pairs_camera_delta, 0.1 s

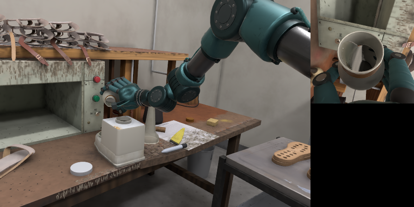R -171 -32 931, -79 -8 61, -16 -94 -31, 61, tips 0 -43 144, 35 20 146, 12 33 146, -12 39 146, -35 39 147. Camera 383, 8 -97 -24

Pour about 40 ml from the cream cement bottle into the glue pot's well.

position x=+0 y=-1 z=-1 rotation rx=+0.8 ry=+0.1 rz=+0.0 grip=-15 thumb thumb_x=+0 thumb_y=+33 thumb_z=-7 index index_x=+0 index_y=-10 index_z=-3 middle middle_x=+0 middle_y=-14 middle_z=-3 ring ring_x=+0 ring_y=-17 ring_z=-2 little little_x=+0 little_y=-16 little_z=-2
